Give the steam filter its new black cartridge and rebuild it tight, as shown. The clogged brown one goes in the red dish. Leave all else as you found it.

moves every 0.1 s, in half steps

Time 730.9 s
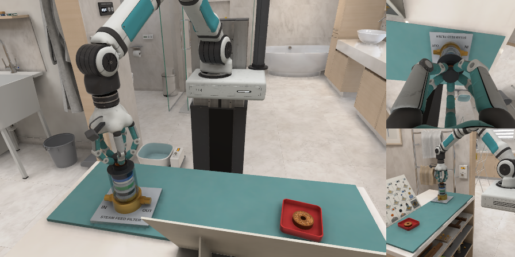C527 R446586385500600501457499590030t500478646i522493645m514519645r487519645l478493645e490477464

R499498502500602500500
R499498502500572500500
R499498502500530500500
Rr510484490l518503490
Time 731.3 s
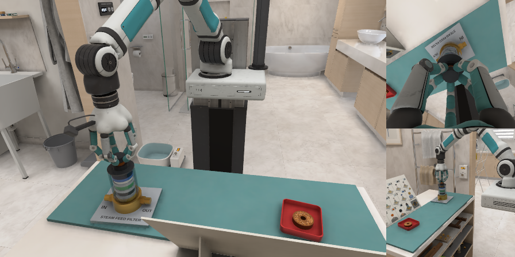C527 R446586385500600501509499600030t500478646i522493645m514519645r487519645l478493645e490477464

hold
Rt500512494i485507492m490485491r510486492l517503492
Rt500506498i493503497m496493497r505493497l508501497
Rt500499500i500500501m501500500r501500500l500501500
R501498503500498500500i501500500r500500499l499500500
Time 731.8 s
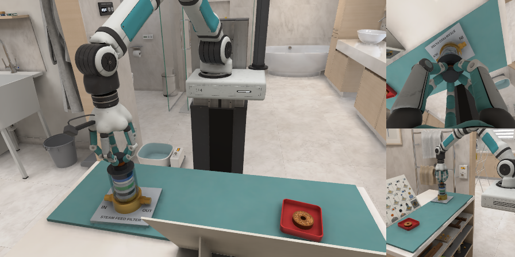C527 R446586385500600501508499600033t500476646i523493646m514520646r486520646l477493646e490477464

Rm500500499r500500499
R499500502500498500500t500500499i500500499m500500499r500500499l500500499
R499498502498496499500t500498500i501500500m501501500r499501500l499499500
R501498503498466499500t500495500i504499500m503503500r498504500l496498500
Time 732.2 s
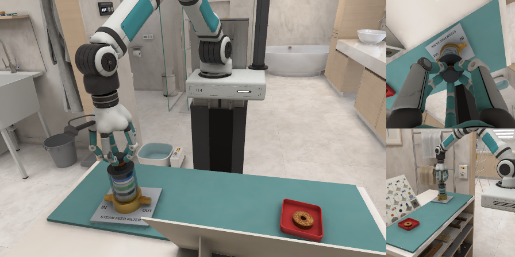C527 R446586385500600500502500600036t500475646i524493646m515521646r485521646l476492646e490477464

R501498503500426500500m503503500r497504500l496498500
R499498502500404500500i503499500r498502500
R499498502500398500500t500498500i502499500r499501500l498499500
R501498503500396500500i502499501m501501501r499501501l498500501
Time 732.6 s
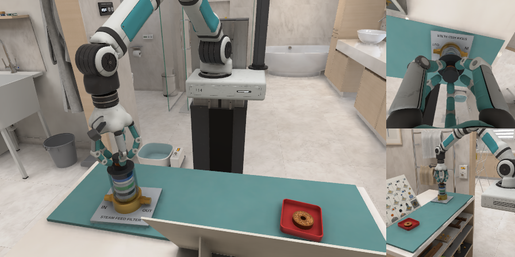C527 R446586385500600500435500576043t500470646i528491646m518524646r483524646l472491646e490477464

R501498503500396500500t500499501
R501498503500398500500
R499498502500398500500
R499498502500396500500
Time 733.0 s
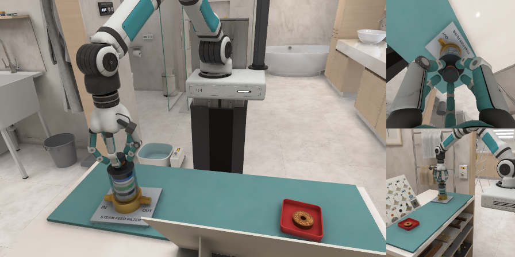C527 R446586385500600500400500507045t500469647i529491647m518525647r482525647l471491647e490477464

R499498504500396500500l500499500
R501498504500398500500
R501498503500398500500
R499498502501398498500
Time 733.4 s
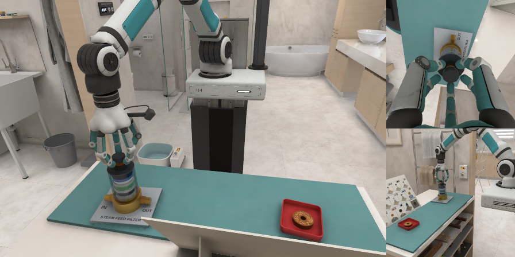C527 R446586385499600500425500433045t500469647i529491647m518525647r482525647l471490647e490476465

R499498502501398498500
R499500502500396500500
R501498503500396500500
R501498503500398500500
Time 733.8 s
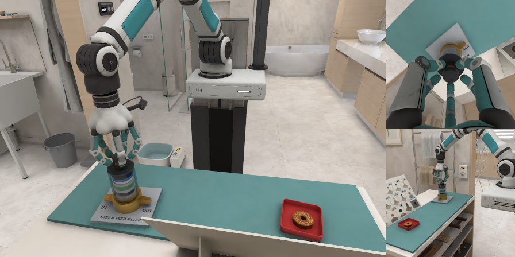C527 R446586385500600500496500400045t500469647i529491647m518525647r482525647l471490647e490477464

R499498502500398500500
R499498502500396500500
R501498503500396500500
R501498503500398500500
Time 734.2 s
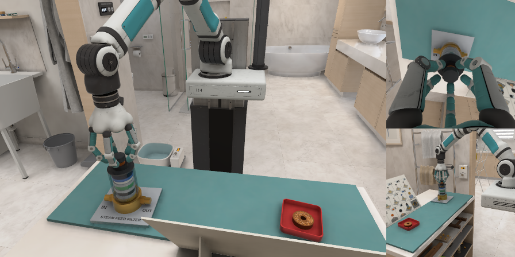C527 R446586385500600500568500427045t500469647i529491647m518525647r482525647l471490647e490476465

R499498502500398500500
R499498502500398500500
R501498503500398500500
R501498503500396500500
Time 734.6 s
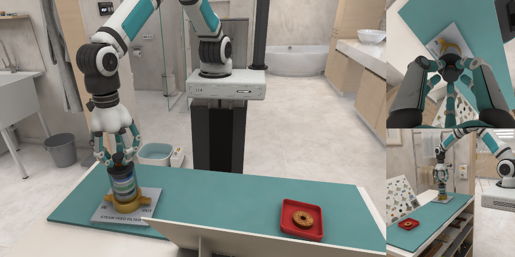C527 R446586385500600500600500497045t500470647i529491647m518525647r482525647l471490647e490476464

R499498502500396500500
R499498502500398500500
R501498503500418500500
R501498503500458500500
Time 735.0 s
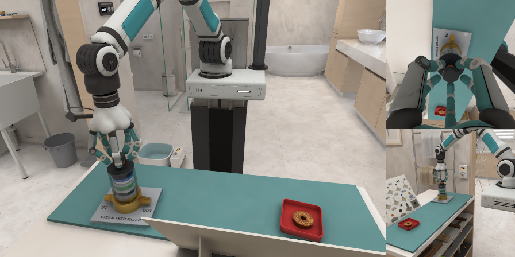C527 R446586385500600500580500560045t500470647i529491647m518525647r482525647l471490647e490477464

hold
hold
Rt500502500i498500500m499499500r501499500l502501500
R499498502498502499500t500505500i495502500m497496500r503496500l505502500
Rt500506500i494502500
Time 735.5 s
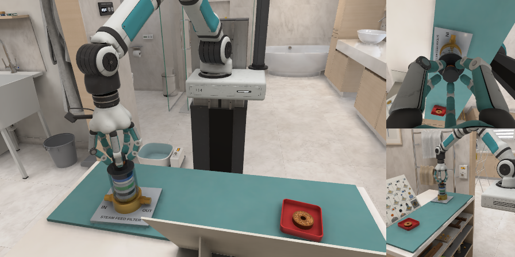C527 R446586385500600500579500561042t500472647i527491647m517524647r483524647l472491647e490476465

R499498502500502500500t500506500i494502500m497496500r503496500l505502500
R501498503500504500500t500505500i495501500m497496500r503496500l505502500
Rt500501500i498500500m497496500r503496500l505502500
R501500503500502500500t500505497i492502496m496495497r504495497l506502497
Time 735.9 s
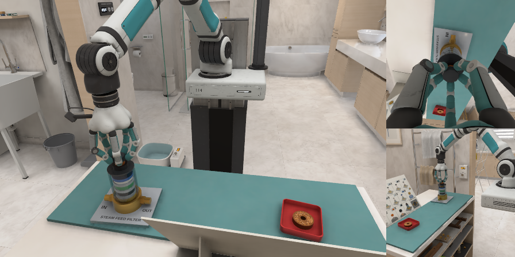C527 R446586385500600500581500559033t500476648i523492648m515520647r485520647l477493647e490476465

R501500503500510500500t500510495i486505493m493491494r507491494l511504494
R499500502500546500500t500511495i485505492m493490493r507490493l512504493
R501498503500584500500t500511495i485506492m492490494r508489494l513504493
R501496503500600500500t500511494i484506491m491489493r508488493l514503492
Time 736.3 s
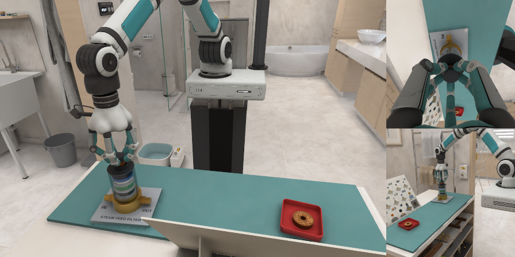C527 R446586385500600500596500528030t500477647i522493647m514519646r486519646l478493646e490477464

R501496503500602500500t500514493i481506489m489486491r510486491l517504491
R501496503500602500500t500515492i479507487m488485489r511484489l519505489
R501496503500604500500i479506488
R501496503500604500500m489485490r512485490
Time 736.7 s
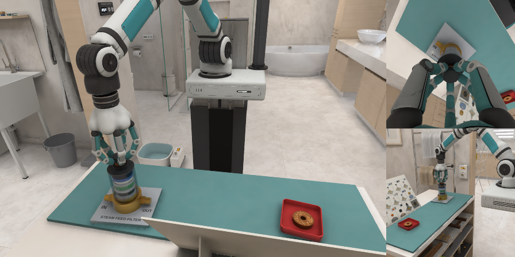C527 R445587385500600500587500451030t500478646i522493646m513519646r486518646l479493646e490477464

R501496503498602499500
R501496503498602499500
R502496501500604500500
R502496501500604500500
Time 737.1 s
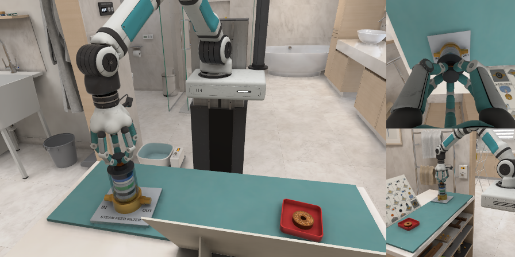C527 R446587385500600500527500404030t500478646i522493646m514519646r486518646l479493646e490477464

R502496501500604500500
R501496503500602500500
R501496503500602500500
R499496502498604499500
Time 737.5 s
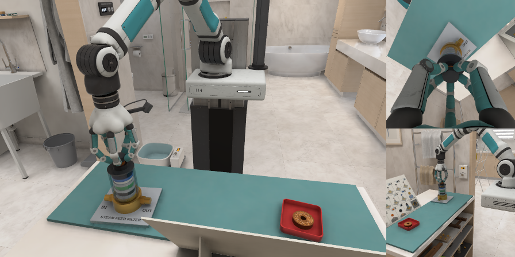C527 R446587385500600501450500413030t500478646i522493646m514519646r486518646l479493646e490477464

R499496502497604501500
R500496500499604502500
R500496500500602500500
R499496502500602500500
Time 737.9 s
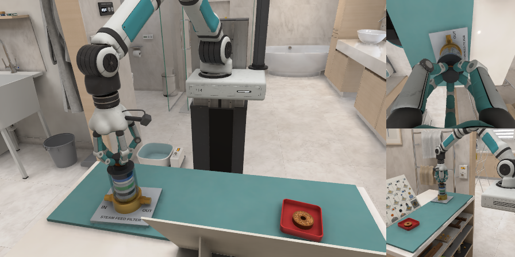C527 R446587385500600500406500466030t500478646i521493646m514519646r486518646l479493646e490477464

R499496502500604500500
R499496502500604500500
R499496502499604502500
R499496502499602502500
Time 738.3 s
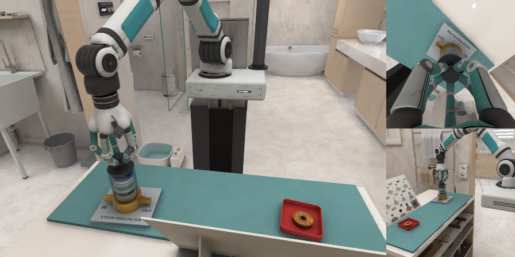C527 R446587385500600501415500552030t500478646i522493646m514519646r486518646l479493646e490477464

R499496502500602500500
R499496502500604500500
R501496503500604500500
R501496503500602500500
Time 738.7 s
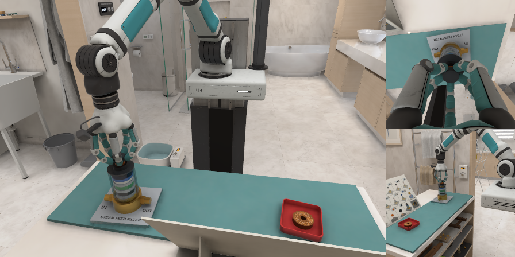C527 R446587385500600500478500597030t500478646i522493646m514519646r486519646l479493646e490477464

R501496503500572500500i479505489r513485490l518504490
hold
R501496503500506500500t500512494i482504491m492488493r510489492l514503492
Rt500510495i484503492m493490494r509490494l512502494
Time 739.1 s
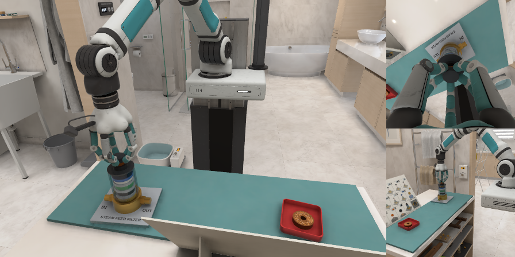C527 R446587385500600500510500600030t500478646i522493646m514518646r487519646l479493646e490477464

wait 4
R501494503
hold
hold
R501494503500498500500t500507497i489503495m495493496r506493496l508501496
Rt500502499i497501499m499498499r501498499l502500499
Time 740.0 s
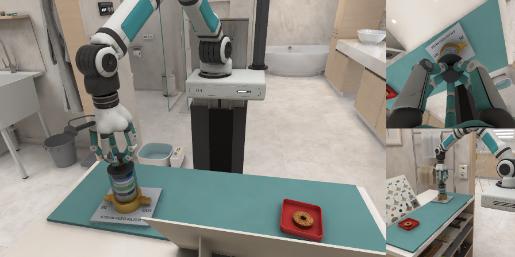C527 R446587385500600500509500600031t500477646i522493647m514519646r486519646l479493646e490477464

R501494503500498500500t500499500i501500500m500501500r500501500l499500500
R501496503500498500500r500501500
R501496503500498500500t500499500m500501500r500501500
R501496503500490500500i500500499m501500500r500501500l499500500
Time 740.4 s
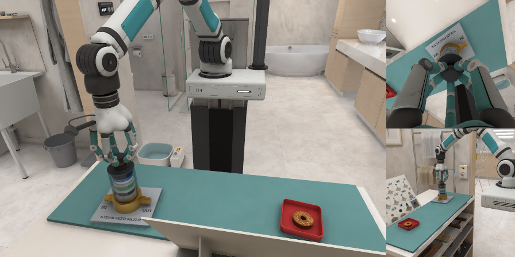C527 R446586385500600500508500600034t500475647i524492647m515520646r486520646l477492646e490477464

R499498502500456500500t500497499i503499499m502503499r498503499l496499499
R499498502500418500500t500495500i506497499m503504500r497504500l494498500
R501498503500402500500t500495500m503504500
R501498503500400500500i503499501m501503501
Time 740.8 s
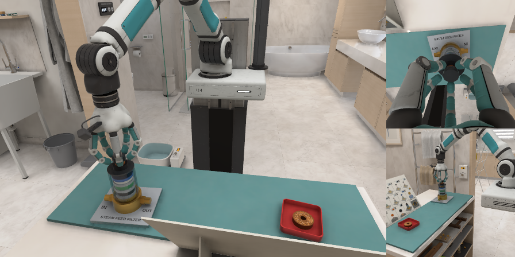C527 R446586385500600500457500590043t500470647i529490646m518524646r483524646l472491646e490477464

R499500504500400500500i501500500m500501500r499501500
R499500504500400500500r499501500
R499498502500400500500
R501498503500400500500
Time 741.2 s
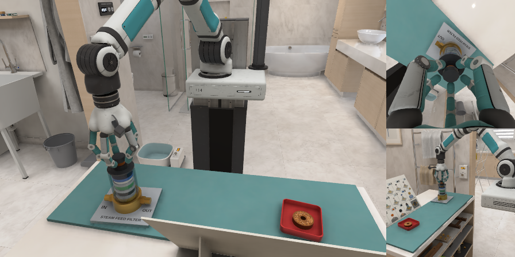C527 R446586385500600500406499534045t500469646i530490646m518525646r482525646l471490646e490477464

R501498503500400500500
R499498502500398500500
R499498502501398498500
R499498502501400498500
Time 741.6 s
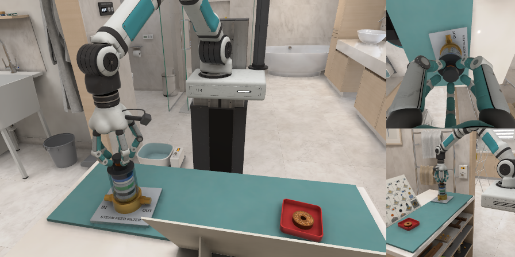C527 R446586385500600500409500458045t500469646i530490646m518525646r482525646l471490646e490477464

R499498502500400500500
R501498503500400500500
R501498503500400500500
R501498503500400500500
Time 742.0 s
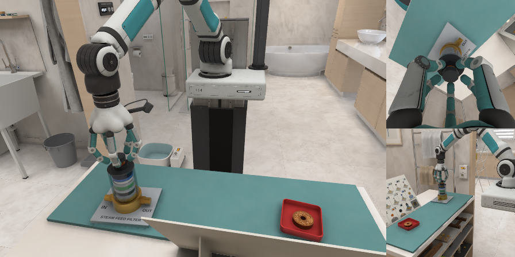C527 R446586385500600500456500410045t500469646i530490646m518525646r482525646l471490646e490476464

R499498502500400500500
R499498502500400500500
R499498502500400500500
R501498503500400500500
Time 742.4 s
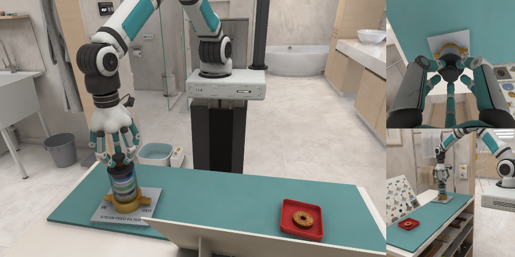C527 R446586385500600500540500408045t500469646i530490646m518525646r482525646l471490646e490476465

R501498503500400500500
R499498502500398500500
R499498502500398500500
R501498503500400500500
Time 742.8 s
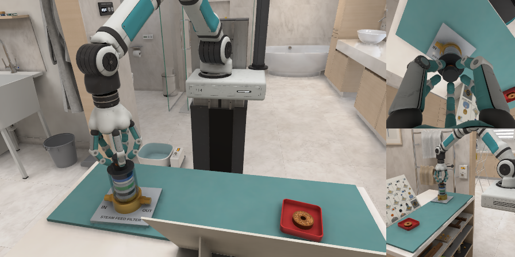C527 R446586385500600500593500463045t500469646i530490646m518525646r482525646l471490646e490476464

R501498503500400500500
R499498502500400500500
R499498502500400500500
R501498503500406500500
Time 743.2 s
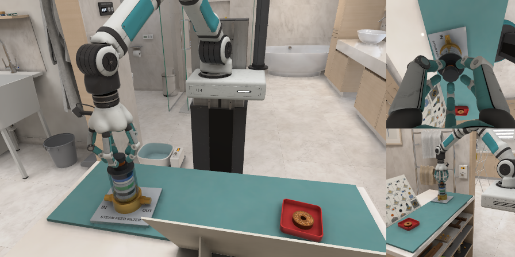C527 R446586385500600500592500539045t500469646i530490646m518525646r482525646l471490646e490477464

R501498503500442500500
hold
hold
hold
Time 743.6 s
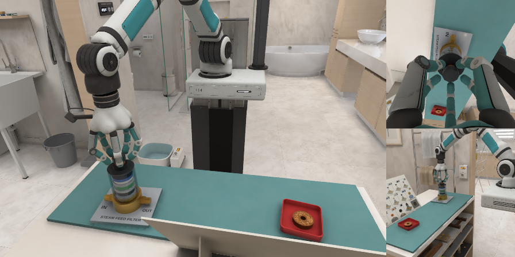C527 R446586385500600500579500561045t500469646i530490646m518525646r482525646l471490646e490477464

hold
hold
R499500502
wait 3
Rt500503500i498501500m499498500r501497500l502501500
Rt500505500i494502500m497495500r504495500l506502500
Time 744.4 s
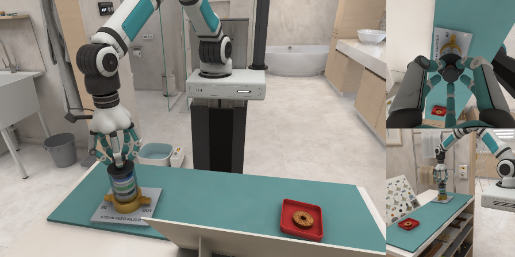C527 R446586385500600500579500561044t500470646i529490646m518524646r482525646l471491646e490477464

R499498502500502500500i491503500m495493500r505492500
Rt500505500i496501500m497497500r503496500
R501498503498502499500t500505500i496501500m497497500r503496500l504501500
R501498503498502499500t500500499i498501499m499499499r501498499l501500499
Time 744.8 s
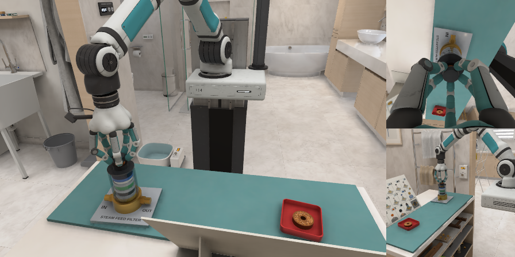C527 R446586385500600500580500560033t500476647i524492647m515520647r486520647l476492647e490477464

R499498502500502500500t500505497i490503496m494492496r506492496l508503496
R499500502500510500500t500511494i483506491m490486492r510486491l516505492
R499498502500546500500t500514493i479507488m488483489r513482488l520507489
R499496502500584500500
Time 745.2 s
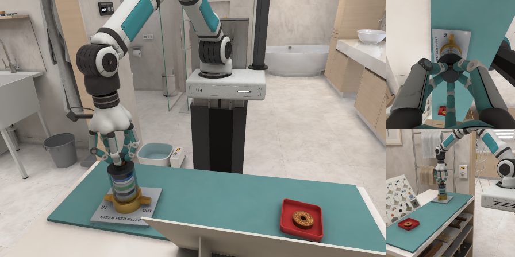C527 R446587385500600500589500546029t500477645i522492646m514518646r487518646l478493646e490477464

R501496503500600500500i481508489l518506490
R501496503500602500500
R501496503500602500500r511483489
R501496503500604500500i481509489
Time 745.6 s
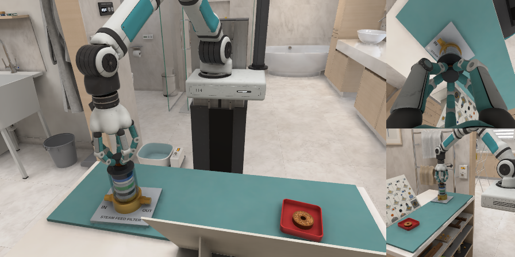C527 R446587385500600500595500470029t500477645i522492646m514518646r487518646l478493646e490477464

R501496503500604500500
R501496503500604500500
R501496503500602500500
R501496503500602500500
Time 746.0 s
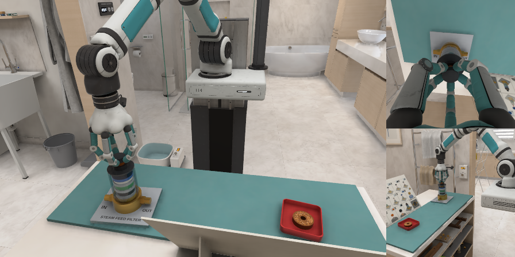C527 R446587385500600500545500411029t500477645i522492646m513518646r487518646l478493646e490477464

R501496503500604500500
R501496503500604500500
R501496503500604500500
R501496503500602500500
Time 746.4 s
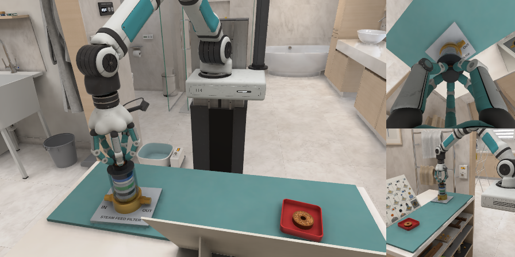C527 R446587385500600500468500405029t500477645i522492646m513518646r487518646l478493646e490477464

R501496503500602500500
R501496503500604500500
R501496503500604500500t500512494i482509489r511482488
R501496503500602500500
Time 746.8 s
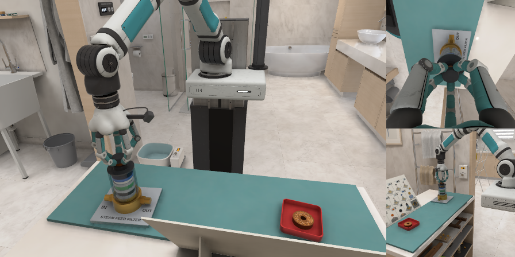C527 R446587385500600500410500457029t500477645i522492646m513518646r487518646l478493646e490477464

R501496503500602500500
R501496503500604500500
R501496503500604500500
R501496503500604500500
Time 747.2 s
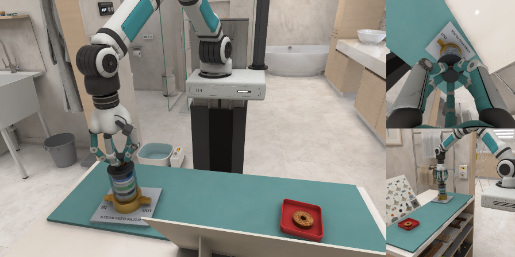C527 R446587385500600500406500534029t500477645i522493646m513518646r487518646l478493646e490477464

R501496503500604500500
R501496503500602500500
R501496503500602500500
R501496503499604502500
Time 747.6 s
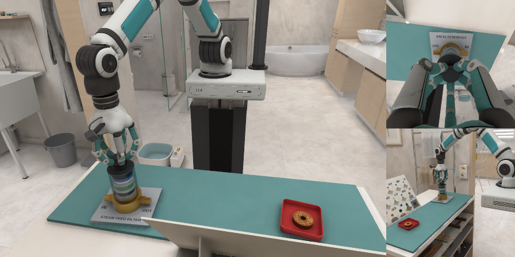C527 R446587385500600500449500586029t500477645i522493646m513518646r487518646l478493646e490477464

R501496503499602502500
R501496503500572500500
hold
R499496502500506500500
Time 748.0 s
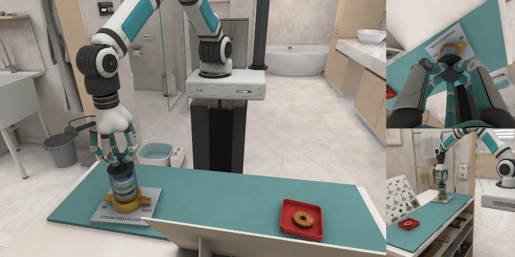C527 R446587385500600500509500600029t500477645i522493646m513518646r487518646l478492646e490477464

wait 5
R499494502
hold
hold
Rt500508497i488506494m493489494r507488493l512505494
R499494502498498499500t500502499i497501499m498497499r502497499l503501499
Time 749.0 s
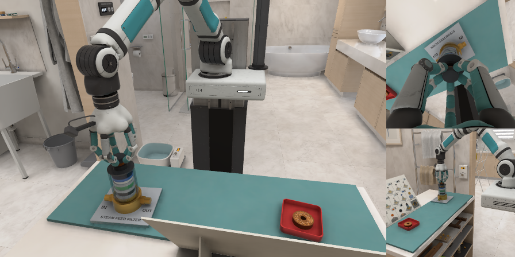C527 R446587385500600500509500600030t500477646i522493646m513519646r486518646l478492646e490477464

Rt500499500i501500500m500501500r500501500l499500500
R501496503500498500500
Rt500500499m501500499r500500499l500500499
R499496502500490500500t500499499i501500499m501500499r500500499l500500499
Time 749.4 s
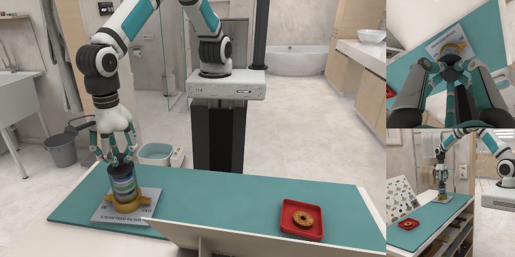C527 R446587385500600500507500600034t500475646i524492646m514520646r485520647l476492646e490477464

R499496502500454500500t500496499i503499499m502502499r498502499l497499499
R501498503500418500500t500496500i504498500m503503500r498503500l496499500
R501500503500404500500t500498500i503499500
R501500503500400500500t500499501i502499501m502502501r498503501
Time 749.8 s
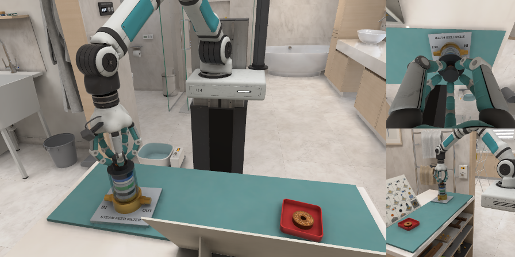C527 R446587385500600500448500586041t500471645i527491646m517523646r483523646l473491646e490477464

R499498502500398500500t500499501i502500501m501502501r499502500l498500501
R499498502500400500500t500498501r499502500
R501498503500400500500i501500500
R501498503500400500500
